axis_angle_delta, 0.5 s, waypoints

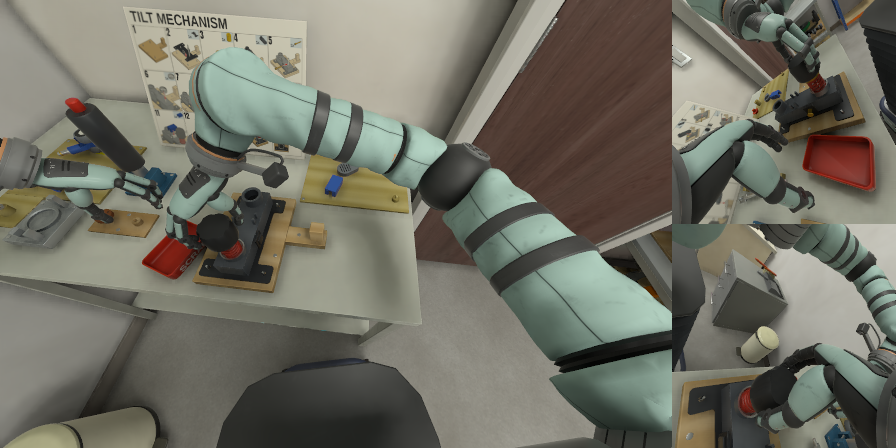R 412 153 132, 0 1 -100, -47 88 1, 56, tips 13 5 105, 20 74 105, 6 73 106. L 481 317 110, 0 0 -100, -39 92 0, 65, tips 13 -1 105, 20 -78 106, 5 -78 105. Base. Head -6 42. Camera 216 -7 441, 53 -8 -85, -10 -99 3

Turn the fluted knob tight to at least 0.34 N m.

right position: 0.0 0.0 -0.1; rotation: -0.05 0.01 -1.00 13.2; gripper: 4.6; thumb: 0.0 0.5 0.0; index: 0.0 -0.6 0.0; middle: 0.0 -0.6 0.0
left position: 0.0 0.0 0.0; gripper: 6.5; thumb: 0.0 0.0 0.0; middle: 0.0 0.0 0.0
base: 0.0 0.0 0.0
head: 0.1 0.0
